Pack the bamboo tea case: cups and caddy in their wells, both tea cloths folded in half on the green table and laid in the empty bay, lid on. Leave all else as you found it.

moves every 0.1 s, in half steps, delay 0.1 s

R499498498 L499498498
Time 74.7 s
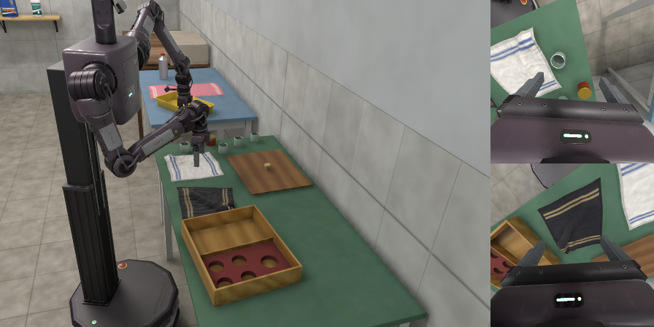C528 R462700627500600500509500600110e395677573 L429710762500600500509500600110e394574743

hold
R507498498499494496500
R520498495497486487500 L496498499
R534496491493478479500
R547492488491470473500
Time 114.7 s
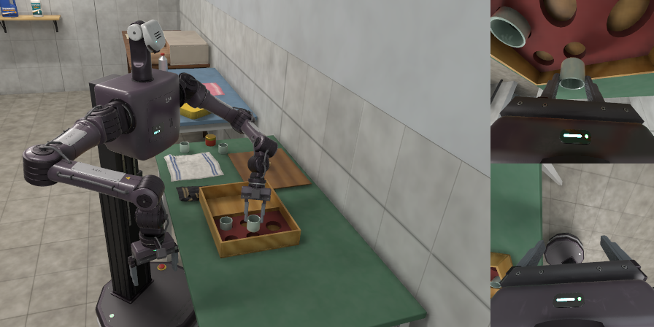C528 R444718476500600500415500447110e373632486 L519730562495585447600500491048e505673671

L500500506
hold
hold
hold
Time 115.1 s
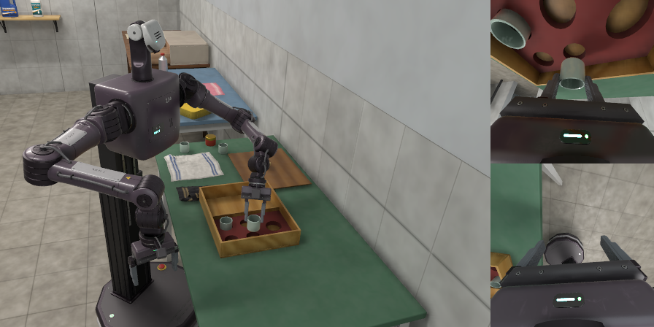C528 R444718476500600500415500447110e373632486 L519730563495585447600500491048e505673672

L500520500
L502542499
L502546501
L501540502
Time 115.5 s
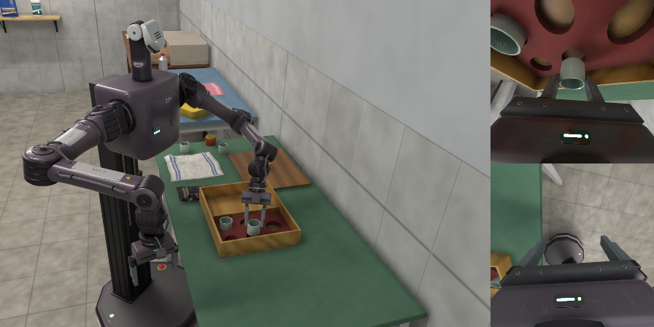C528 R444718476500600500415500447110e373632486 L519736562495585447600500491048e504675671

L499534504
L499526502499500498512
L498514501
L497506503500500500500
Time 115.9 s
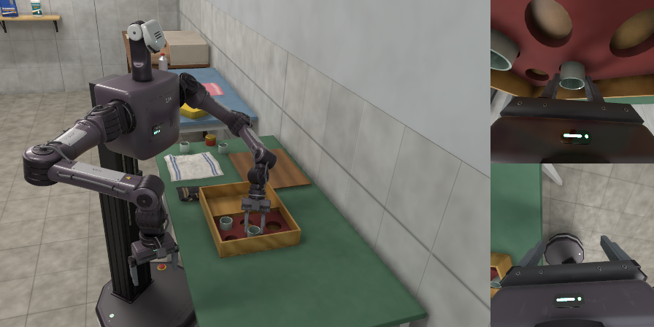C528 R444718476500600500415500447110e373632486 L519743562496585447600499491048e502678671

hold
hold
hold
hold
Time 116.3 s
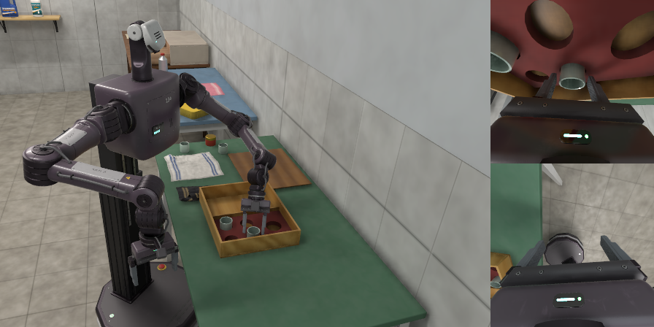C528 R444718476500600500415500447110e373632486 L519744562495585447600500491060e502678671

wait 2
L499474502
L500448506
L496430530502504501500
L487430561502512501500
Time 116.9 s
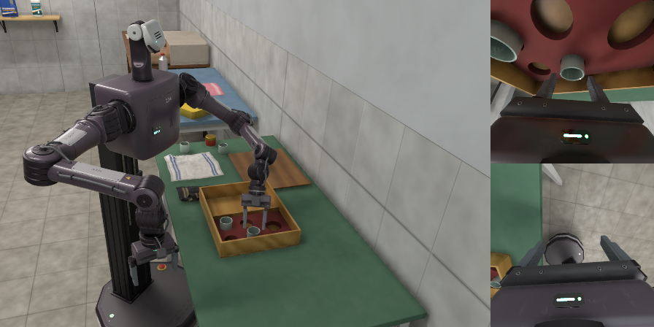C528 R444718476500600500415500447110e373632486 L519734564495585448599500489060e504675673

L484454593504518499500
L479486619506522500503
L476500628504526499500
L478500631504526499500
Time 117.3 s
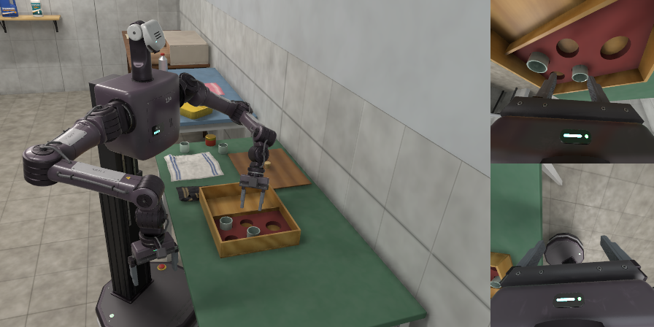C528 R444718476500600500415500447110e373632486 L515729588488587452596499474060e501667692

L478500629506526500500e472448586
L479500627506526500504e470440579
L477502626504526499500
L478500629505526497500
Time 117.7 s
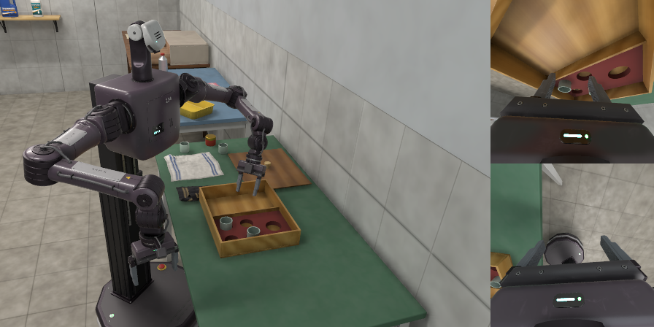C528 R444718476500600500415500447110e373632486 L511729612481589458591500458064e496658706

L478500629505524497500
L479500627505524497500
L479500627505526497500
L479498627505526497503
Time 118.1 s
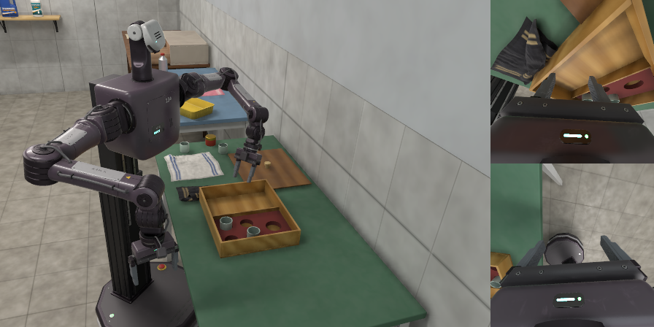C528 R444717476500600500415500447110e373632486 L506729644475591466579499439064e482637723

L479500625505524497500
L479500627505524497500
L479500627505526495500
L479498627504526495500
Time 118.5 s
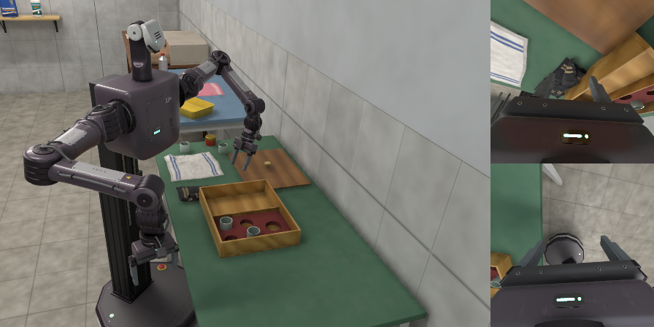C528 R444718476500600500415500447110e373632486 L501729672472593475566500425067e473620726

L481498628503524497500e468452502
L481500626504524495500
L481500626504526495503
L481500628504526495500
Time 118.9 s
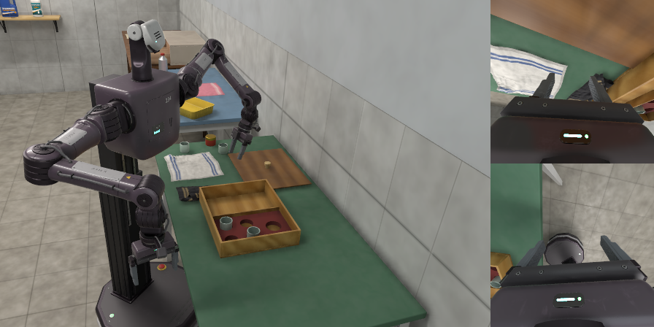C528 R444717476500600500415500447110e373632486 L497729700471594482551500414067e466609726

L481500626504526495500
L479500625504526495504
L479500625504524495500
L482500624502524494500
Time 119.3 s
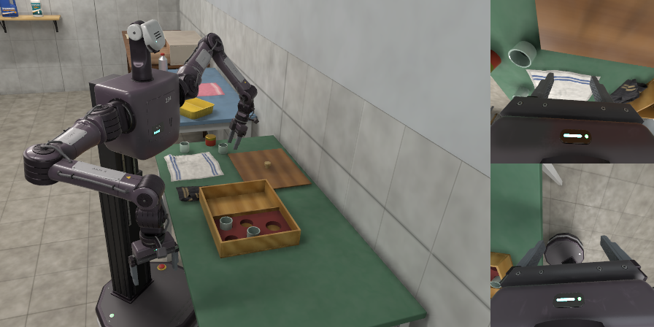C528 R444718476500600500415500447110e373632486 L493729728472595490534500406071e465603724

L483506618502524494500
L483514605502522494500
L487522575501516496500
L491524545502508499500
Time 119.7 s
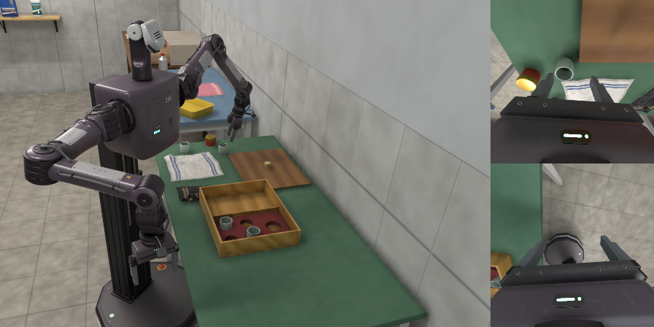C528 R444717476500600500415500447110e373632486 L490731749474596494519499402071e467604724

L495516517502504499500
hold
L499498498
hold
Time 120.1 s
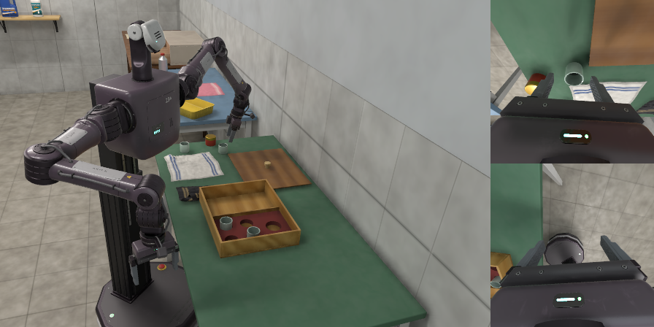C528 R444717476500600500415500447110e373632486 L490734753475597496516500401071e469607724

hold
hold
L499500498
L497500495
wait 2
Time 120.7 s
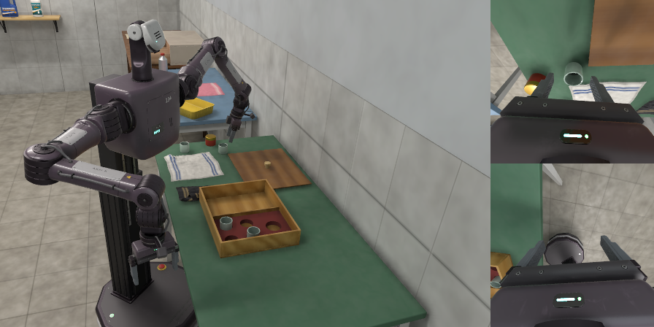C528 R444717476500600500415500447110e373632486 L490734752475597496517500401071e469607724

hold
B500497507
B501490521
B503482537
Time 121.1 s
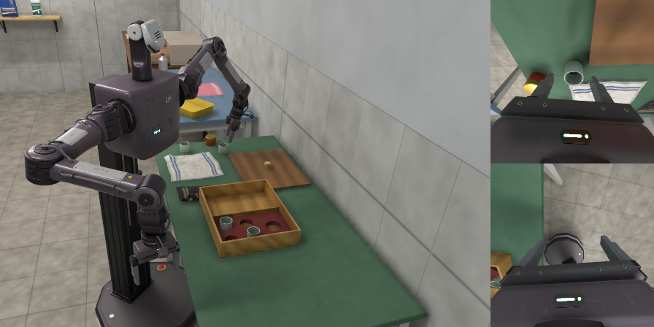C528 R447717476500600500417500445110e376632484 L486735754475597495519500402071e465607724

B506475551
B507471561
B507469566
B507469566
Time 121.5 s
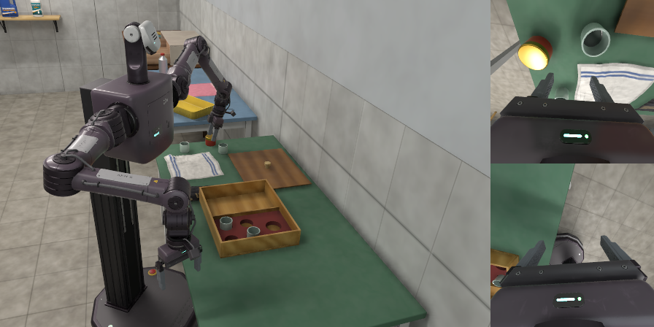C528 R468718474500600500428500431110e397632470 L457734754476597491536500407071e442607722

B507470563
B506474555
B505480542
B503488527
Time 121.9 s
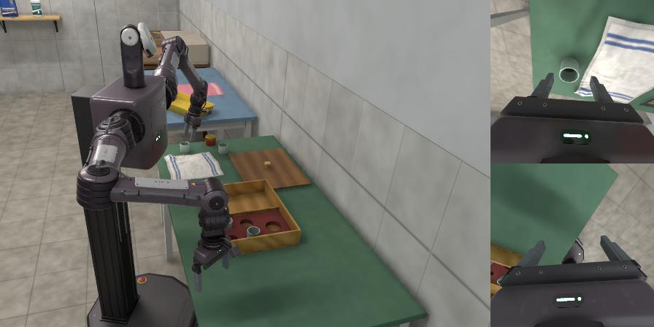C528 R489718476500600500441500420110e420632460 L431734750478597487552500414071e422607716

hold
hold
hold
hold
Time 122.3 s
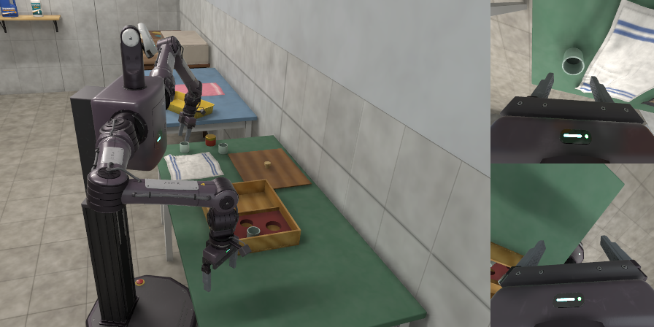C528 R491717477500600500442500419110e422632459 L428735750478597486553500415071e419607715

hold
hold
hold
hold
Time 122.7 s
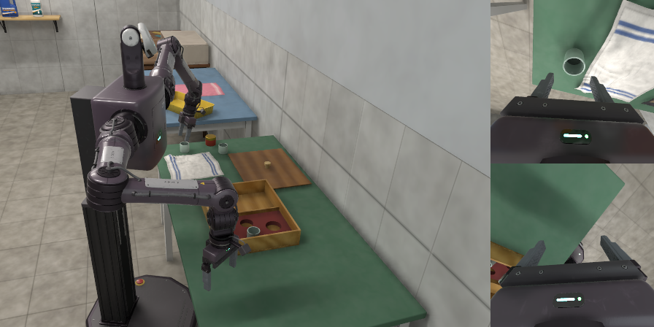C528 R491718477500600500442500419110e422632459 L428734749478597487553500415071e419607715

hold
L500514500
L504530499500498500500
L504542499
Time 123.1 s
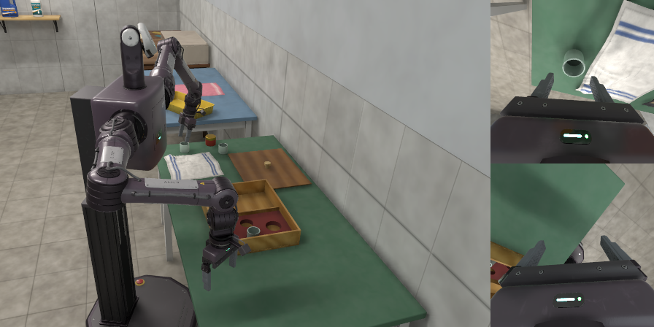C528 R491717477500600500442500419110e422632459 L429738749478597486554500416071e420610716

L502544501
L498536499
L498526499500500500471
L498512499
